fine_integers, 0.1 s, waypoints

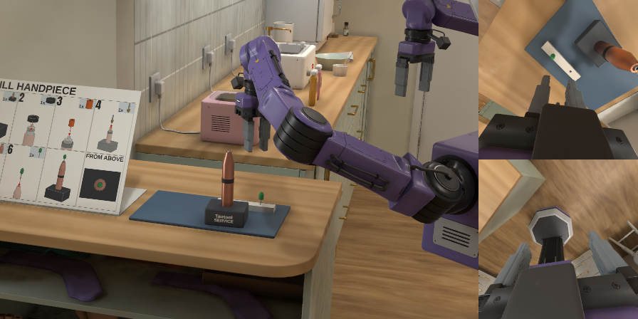R 397 -150 266, 0 0 -100, 0 -100 0, 94. L 507 301 166, 0 1 -100, 37 93 0, 28. Base. Camera -740 1568 676, 68 -67 -29, -69 -72 4
39694,-14972,26571,-31410,12,-7,9400,50705,30093,16637,-5848,-30816,-90,2756,0,0,0

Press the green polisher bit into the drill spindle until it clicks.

39697,-14896,26579,-31413,11,-5,9400,50884,29013,13001,-4684,-31024,-44,2756,8,0,3
